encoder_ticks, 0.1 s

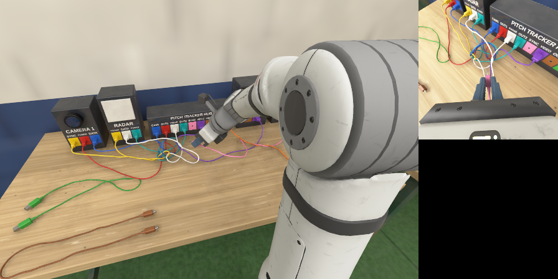R joints 6 3 120 49 43 -88, 539 67 106, 41 48 -78, 76 -65 -1, 12. Torso joints 335. Base. Head -12 38. Camera 8 133 530, 77 -16 -61, -20 -98 0
2116,2085,3416,2606,2542,1049,12,335,0,0,2048,1916,2477

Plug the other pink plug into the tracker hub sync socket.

2075,2096,3405,2571,2407,1238,0,335,0,0,2048,1917,2478
